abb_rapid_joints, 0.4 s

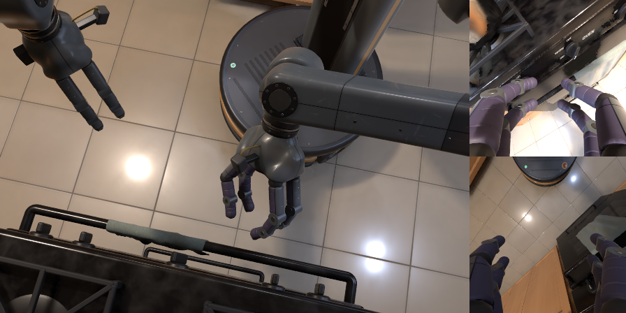R joints 93 24 -85 78 -89 97 144, 621 11 947, 0 0 -100, 0 100 0, 151, tips 22 -87 176, 22 87 176, -22 87 176, -22 -87 176. L joints 10 101 -12 141 -130 82 -28, 495 385 905, 54 45 -71, 24 -89 -39, 43, tips 22 33 176, 22 -29 176, -22 -29 176, -22 29 176. Torso joints 530. Camera 575 451 1666, -14 -22 -96, -84 54 0
T_ROB_R: MoveAbsJ [93.0,24.5,-84.8,78.3,-88.7,96.9,144.0], vmax, fine, tool0;
T_ROB_R: g_MoveTo 151.3;
T_ROB_R: Set_thumb [22.1,-87.4,176.0];
T_ROB_R: Set_index [22.1,87.2,176.1];
T_ROB_R: Set_middle [-22.1,87.2,176.1];
T_ROB_R: Set_ring [-22.1,-87.2,176.1];
T_ROB_L: MoveAbsJ [10.4,101.4,-12.2,141.0,-129.8,81.9,-27.6], vmax, fine, tool0;
T_ROB_L: g_MoveTo 42.6;
T_ROB_L: Set_thumb [22.1,33.0,176.4];
T_ROB_L: Set_index [22.1,-28.9,176.2];
T_ROB_L: Set_middle [-22.1,-28.9,176.2];
T_ROB_L: Set_ring [-22.1,28.8,176.2];
Set_torso [530.2];

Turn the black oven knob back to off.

T_ROB_R: MoveAbsJ [93.0,24.5,-84.8,78.3,-88.6,96.9,144.0], vmax, fine, tool0;
T_ROB_L: MoveAbsJ [6.3,82.0,-11.9,142.2,-151.6,94.5,-32.5], vmax, fine, tool0;
T_ROB_L: g_MoveTo 13.6;
T_ROB_L: Set_thumb [22.1,16.6,171.8];
T_ROB_L: Set_index [22.1,-9.5,170.2];
T_ROB_L: Set_middle [-22.1,-9.5,170.2];
T_ROB_L: Set_ring [-22.1,9.4,170.3];
